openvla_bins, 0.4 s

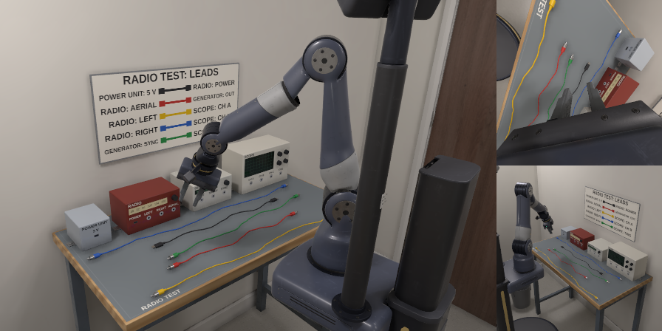R -171 97 1159, -38 75 54, -92 -36 -14, 32. Base. Camera 744, 4 -93 -37

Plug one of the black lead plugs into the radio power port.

106 148 152 83 162 138 73 128 128 128
